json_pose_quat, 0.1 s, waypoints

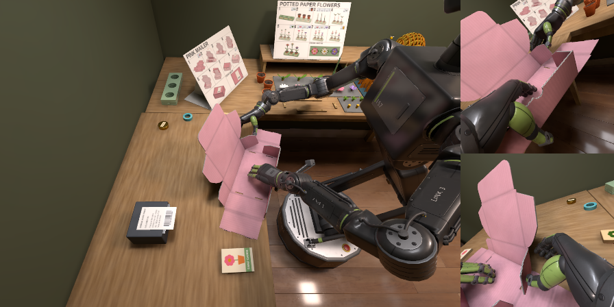R 530 -125 831, 5 84 -53, 100 -8 -3, 49, tips 15 15 125, 21 78 126, 4 79 126, -12 79 122, -27 81 109. L 454 74 790, 0 -20 -98, -69 71 -15, 96, tips 16 8 123, 21 -106 124, 4 -106 126, -13 -107 122, -28 -104 102. Base. Camera 619 548 1533, -2 -63 -77, -100 0 2
{"right": {"position": [0.530, -0.125, 0.831], "rotation": [0.337, -0.649, -0.588, -0.347], "gripper": 0.049, "thumb": [0.015, 0.015, 0.125], "index": [0.021, 0.078, 0.126], "middle": [0.004, 0.079, 0.126], "ring": [-0.012, 0.079, 0.122], "little": [-0.027, 0.081, 0.109]}, "left": {"position": [0.454, 0.074, 0.790], "rotation": [0.037, 0.369, -0.924, 0.094], "gripper": 0.096, "thumb": [0.016, 0.008, 0.123], "index": [0.021, -0.106, 0.124], "middle": [0.004, -0.106, 0.126], "ring": [-0.013, -0.107, 0.122], "little": [-0.028, -0.104, 0.102]}, "base": [0.000, 0.000, 0.000]}

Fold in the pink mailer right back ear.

{"right": {"position": [0.530, -0.124, 0.830], "rotation": [0.334, -0.654, -0.583, -0.348], "gripper": 0.051, "thumb": [0.016, 0.013, 0.125], "index": [0.021, 0.080, 0.126], "middle": [0.004, 0.081, 0.126], "ring": [-0.012, 0.081, 0.122], "little": [-0.027, 0.083, 0.109]}, "left": {"position": [0.450, 0.078, 0.776], "rotation": [0.055, 0.379, -0.921, 0.070], "gripper": 0.084, "thumb": [0.015, 0.008, 0.123], "index": [0.022, -0.105, 0.125], "middle": [0.002, -0.093, 0.128]}}
